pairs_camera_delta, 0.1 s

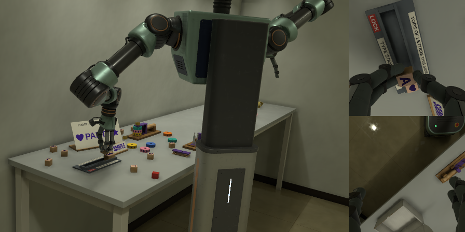R 465 -215 1957, -8 97 22, -95 -1 -32, 126, tips 0 -75 146, 12 74 147, -12 74 147. L -301 133 1607, -19 94 28, -61 -34 72, 17, tips 0 18 144, 12 -12 144, -12 -20 147. Base. Camera 1346, 8 -97 -22

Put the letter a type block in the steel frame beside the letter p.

R: position x=+0 y=+0 z=-1 rotation rx=+0.0 ry=+0.0 rz=+0.1 index index_x=+0 index_y=+0 index_z=+0 middle middle_x=+0 middle_y=+0 middle_z=+0 | L: position x=-1 y=+5 z=+1 rotation rx=+0.5 ry=+0.0 rz=+0.4 grip=-15 thumb thumb_x=+0 thumb_y=-7 thumb_z=-3 index index_x=+0 index_y=+0 index_z=+0 middle middle_x=+0 middle_y=+10 middle_z=-3 | base forward=+0 left=+0 turn_left=+0.0
